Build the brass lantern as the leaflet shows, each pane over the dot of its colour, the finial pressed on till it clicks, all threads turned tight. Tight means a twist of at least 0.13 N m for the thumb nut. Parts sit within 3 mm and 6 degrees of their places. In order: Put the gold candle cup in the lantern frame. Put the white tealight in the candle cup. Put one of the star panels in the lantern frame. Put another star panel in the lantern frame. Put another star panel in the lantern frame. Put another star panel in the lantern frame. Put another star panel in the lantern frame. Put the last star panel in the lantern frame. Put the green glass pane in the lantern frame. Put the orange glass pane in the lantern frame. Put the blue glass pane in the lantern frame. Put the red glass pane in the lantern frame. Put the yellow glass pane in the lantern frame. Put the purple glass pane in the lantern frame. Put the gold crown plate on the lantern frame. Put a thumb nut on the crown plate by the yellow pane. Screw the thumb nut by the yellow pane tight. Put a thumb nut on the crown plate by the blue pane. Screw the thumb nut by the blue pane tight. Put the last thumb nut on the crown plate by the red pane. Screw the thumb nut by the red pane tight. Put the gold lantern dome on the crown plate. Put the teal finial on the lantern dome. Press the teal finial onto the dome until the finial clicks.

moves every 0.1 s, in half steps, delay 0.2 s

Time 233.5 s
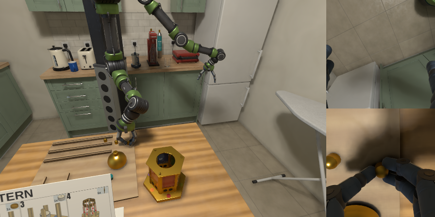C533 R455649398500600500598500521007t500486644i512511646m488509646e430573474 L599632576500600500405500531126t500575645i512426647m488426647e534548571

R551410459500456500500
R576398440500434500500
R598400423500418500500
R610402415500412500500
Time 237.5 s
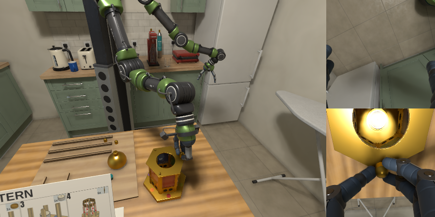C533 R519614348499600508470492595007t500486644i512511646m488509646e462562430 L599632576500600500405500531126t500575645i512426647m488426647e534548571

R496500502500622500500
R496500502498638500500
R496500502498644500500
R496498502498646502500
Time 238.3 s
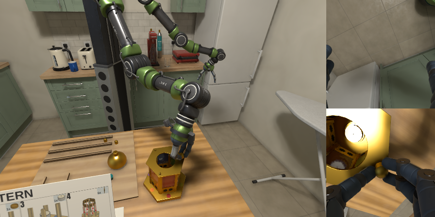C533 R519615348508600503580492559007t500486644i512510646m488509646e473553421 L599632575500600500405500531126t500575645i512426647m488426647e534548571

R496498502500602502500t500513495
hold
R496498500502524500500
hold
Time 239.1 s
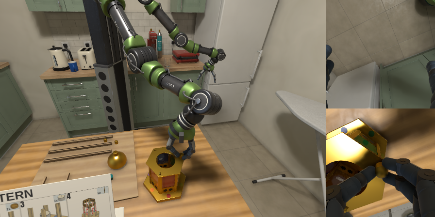C533 R519615348507600497599493489007t500486645i512510646m488509646e478545414 L599632576500600500405500531126t500575645i512426647m488426647e533548571

Rt500498500i500501500m500501500
Rt500497500i500502500m500502500
Rt500497500i500503500m500503500
Rt500496500i500503500m500503500
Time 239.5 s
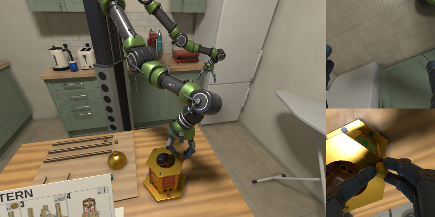C533 R519614348507600498599493489011t500484645i512513646m488511647e478545414 L599632576500600500405500531126t500575645i512426647m488426647e533548571

Rt500499500i500503499m500503499
hold
Rm500501500
hold
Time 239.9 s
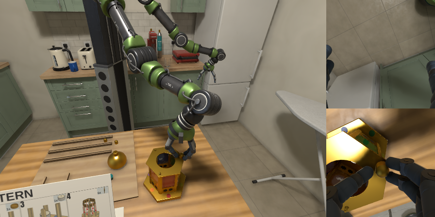C533 R518615348507600498599493489017t500482645i512517645m488514646e477545414 L599632575500600500405500531126t500575645i512426647m488426647e533548571

R500498502500474504500m500501500
R500498502500430512500t500499500i500501501m500503500
R500500502500386514500m500504500
R498498502500358512500t500498501i500502501
R496498502498348508500
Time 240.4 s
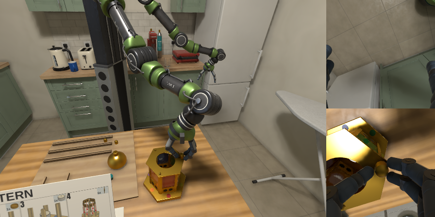C533 R519615348505600499600496508018t500482645i512517646m488516646e478546416 L599632575500600500405500531126t500575645i512426647m488426647e533548571

R496496502498346504500
R496498502498344502500
R496498500498344500500
R498498500498344500500t500505500i500496500m500496500
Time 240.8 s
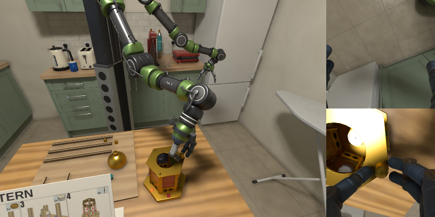C533 R519615348501600501562499578022t500480646i512519646m488519646e470557427 L599632576500600500405500531126t500575645i512426647m488426647e533548571

R498498500498344498500
R500498498496372498500t500505500i500496500
R498496498496418498500t500501500i500496500m500496500
R498498498496488498500i500496500m500496500
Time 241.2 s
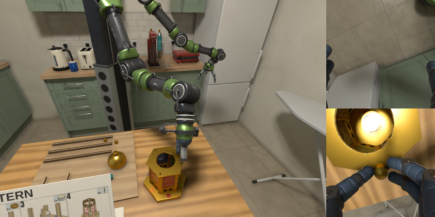C533 R519615348499600502492498600017t500483646i512516646m488516646e463562432 L599632576500600500405500531126t500575645i512426647m488426647e534548571

R496498502498558500500i500496500m500496500
R496498502500610500500t500505498i500499499m500498499
R496498502500640500500t500509497i500497498m500496498
R496498500498650500500t500510496i500497498m500495498
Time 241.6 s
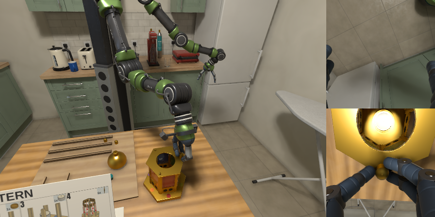C533 R519615348500600501476499597012t500483646i512512646m488514647e462563433 L599632576500600500405500531126t500575645i512426647m488426647e534548571

R496496500498654502500t500510497i500496499m500495498
R496496502498654502500t500510496i500495498m500494498
R496496502498654502500t500510496i500494498m500493497
R496496502498654502500t500511495i500493497m500492497
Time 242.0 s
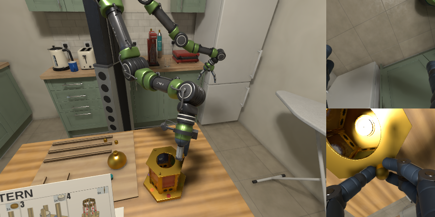C533 R519615348501600501553498585008t500487645i512511645m488513646e471556426 L599632575500600500405500531126t500575645i512426647m488426647e534548571

R496496502500654502500i500492497
R496494502500630502500t500506498i500496499m500496499
R496494502500586502500t500499500i500500501m500501500
R498494500500518502500t500498500i500502500m500502500
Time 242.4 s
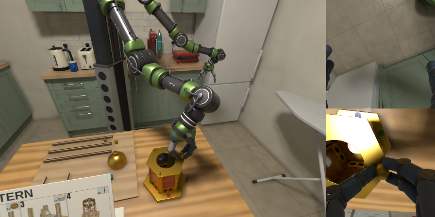C533 R518615348501600500599499517007t500487644i512511645m488512646e479544415 L599632576500600500405500531126t500575645i512426647m488426647e534548571

R498496500502446500500t500497500i500503500m500503500
R498498500502392498500t500497500i500504500m500504500
R496498500502360500500m500503500
R496498502500348500500t500498500
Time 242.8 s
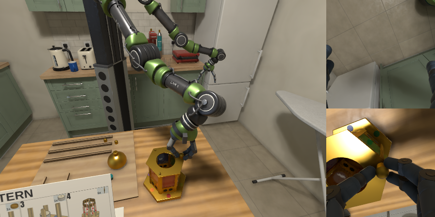C533 R519615348500600500600500501012t500485645i512513646m488514646e480542413 L599632575500600500405500531126t500575645i512426647m488426647e533548571

R498496500498344500500
R498498500498344500500t500498500i500502500m500501500
R498498500498344500500
R498498500498346500500t500504501i500496501m500497501
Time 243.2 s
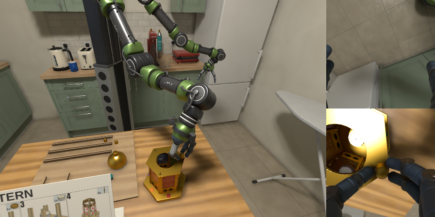C533 R519615348501600502562498578018t500482645i512516646m488517646e470557427 L599632576500600500405500531126t500575645i512426647m488426647e533548571

R498498500496346498500t500504501i500496501
R498496498496372498500t500504500i500495500m500496500
R498498498496418498500t500500499i500496500m500495500
R498498498498486498500t500504498i500497499m500498499
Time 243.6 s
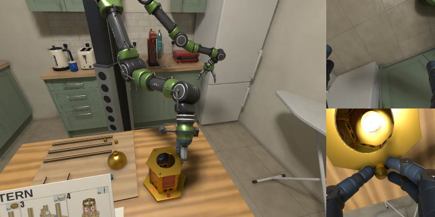C533 R519615348499600502483498598014t500484646i512514647m488515647e461563433 L599632576500600500405500531126t500575645i512426647m488426647e534548571

R498498500500558500500t500508497i500496498m500496498
R496498502500610500500t500506498
R496498502498640500500t500506498m500495498
R496498502498650500500t500507498i500497499m500494498
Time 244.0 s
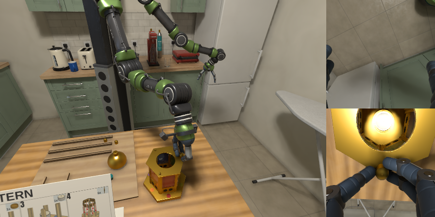C533 R519615348500600501476499597010t500485645i512511646m488514646e462563432 L599632576500600500405500531126t500575645i512426647m488426647e534548571

R496496502498654502500t500509497i500496499m500493498
R496496502498654502500t500510496i500495498m500492497
R498496502498656504500t500510496i500494498m500491497
R498496502498656504500t500511496i500494497m500490496
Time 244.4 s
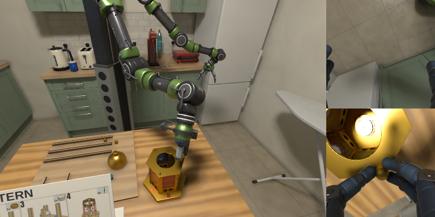C533 R518615348501600501553498585009t500486645i512510646m488514646e471556426 L599632575500600500405500531126t500575645i512426647m488426647e534548571

R498496502500656504500
R496494502500630504500t500505498i500497499m500495498
R496494500500588502500t500501500i500501500m500501500
R496494500500546502500t500499500i500502500m500502500
